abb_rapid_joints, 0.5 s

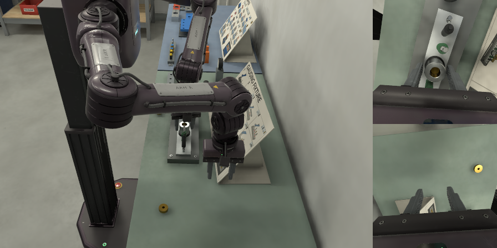R joints 84 77 -98 105 -77 -5 28, 414 -393 1042, 0 0 -100, -100 0 0, 50. L joints 85 -13 -123 90 -67 -1 115, 303 -50 933, -3 18 -98, 98 20 0, 50. Torso joints 901. Base. Camera 308 -1025 1754, 0 77 -64, 100 2 3
T_ROB_R: MoveAbsJ [84.4,76.7,-97.6,104.7,-77.3,-4.6,27.6], vmax, fine, tool0;
T_ROB_R: g_MoveTo 49.6;
T_ROB_L: MoveAbsJ [84.9,-13.2,-123.0,89.6,-67.5,-0.9,114.9], vmax, fine, tool0;
T_ROB_L: g_MoveTo 49.7;
Set_torso [901.4];
Set_base [0.0,0.0,0.0];

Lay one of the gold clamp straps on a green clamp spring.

T_ROB_L: MoveAbsJ [88.2,-11.0,-119.4,93.9,-70.0,0.7,116.0], vmax, fine, tool0;
T_ROB_L: g_MoveTo 39.7;
Set_base [-0.1,0.0,0.0];
